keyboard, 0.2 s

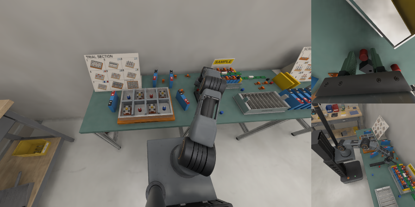R 381 694 630, 1 100 0, 83 0 -56, 38. Base. Head -5 56. Camera 718, 0 83 56, 100 0 0

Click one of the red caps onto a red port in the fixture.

> f5
